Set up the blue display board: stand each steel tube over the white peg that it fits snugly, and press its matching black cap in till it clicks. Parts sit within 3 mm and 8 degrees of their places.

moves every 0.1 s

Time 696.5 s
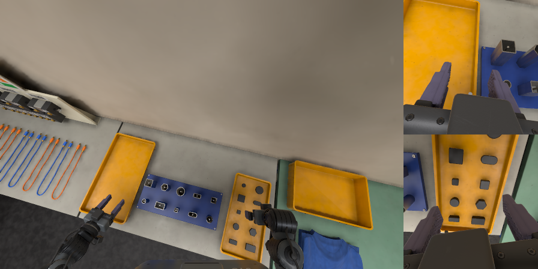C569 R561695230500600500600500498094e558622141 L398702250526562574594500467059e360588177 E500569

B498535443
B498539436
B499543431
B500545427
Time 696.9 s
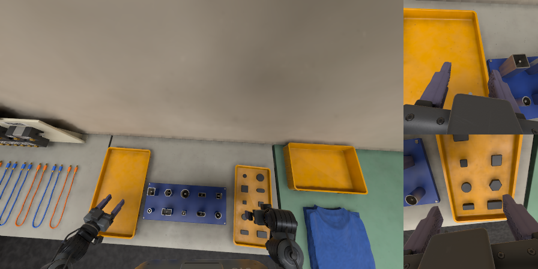C569 R562691231500600500600500498094e560618143 L399698250526562574594500467059e362585177 E500569

B500547424
B499547423
B499547423
B499546424
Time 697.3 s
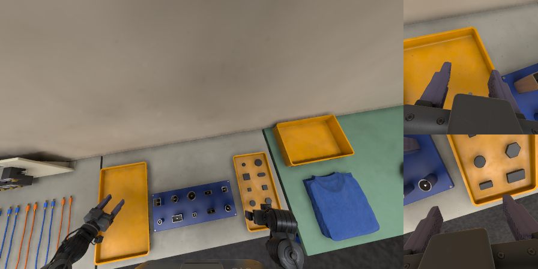C568 R560696232500600500600500497094e557623144 L397703253527562574594500466059e359589181 E500569

B499544428
B499541433
B499538438
B499534445
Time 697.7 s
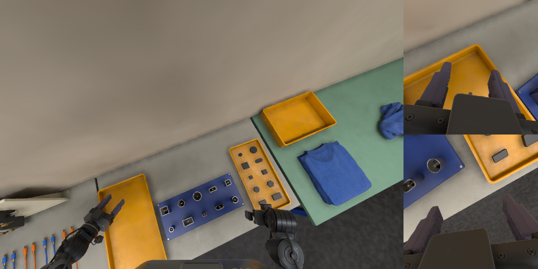C568 R566695229500600500600500497094e563622140 L403702249526562574594500467059e365588176 E500569

B499529453
B499523462
B499517472
B499510482
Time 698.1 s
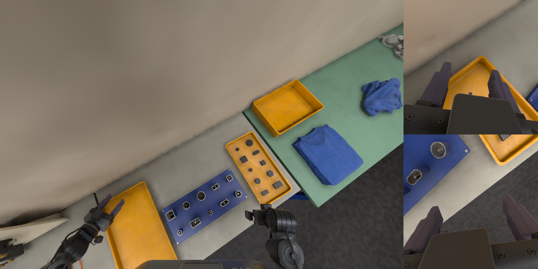C569 R559696232500600500600500500094e559624143 L396703249525562575595500468059e360590175 E500569

B500504493
hold
hold
hold
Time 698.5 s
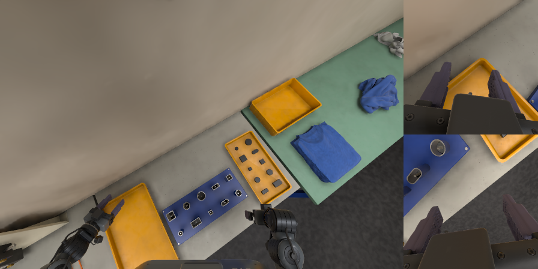C569 R565696233500600500600500501094e565623144 L402703247524562575595500470059e366589174 E500569

hold
hold
hold
Re495500500
Re489500500
